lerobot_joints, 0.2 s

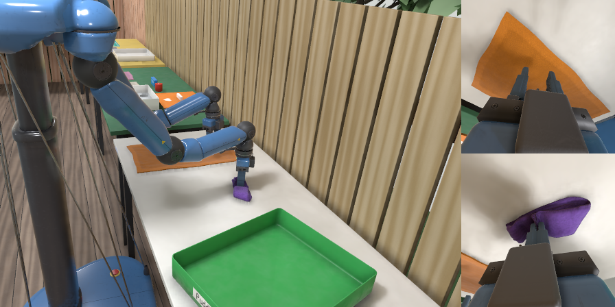R joints -18 31 68 0 -99 38, 590 -55 810, -1 0 -100, -35 -93 1, 4. L joints 0 19 97 0 -112 -56, 554 216 871, 8 0 -100, -82 -56 -6, 40. Torso joints 653. Base. Camera 86 -1263 1557, 32 85 -43, 95 -32 7
{"right_j1.pos": -17.6, "right_j2.pos": 30.7, "right_j3.pos": 67.6, "right_j4.pos": -0.1, "right_j5.pos": -98.9, "right_j6.pos": 38.3, "right_grip.pos": 4, "left_j1.pos": 0.1, "left_j2.pos": 19.5, "left_j3.pos": 96.7, "left_j4.pos": 0.0, "left_j5.pos": -111.8, "left_j6.pos": -55.7, "left_grip.pos": 42, "t1.pos": 652.6, "forward.pos": 0.0, "left.pos": 0.0, "turn_left.pos": 0.0}

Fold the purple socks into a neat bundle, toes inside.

{"right_j1.pos": -17.7, "right_j2.pos": 30.8, "right_j3.pos": 67.6, "right_j4.pos": -0.1, "right_j5.pos": -98.9, "right_j6.pos": 38.4, "right_grip.pos": 47, "left_j1.pos": 0.1, "left_j2.pos": 19.5, "left_j3.pos": 96.7, "left_j4.pos": 0.0, "left_j5.pos": -111.8, "left_j6.pos": -55.7, "left_grip.pos": 42, "t1.pos": 652.5, "forward.pos": -0.1, "left.pos": 0.1, "turn_left.pos": 0.0}
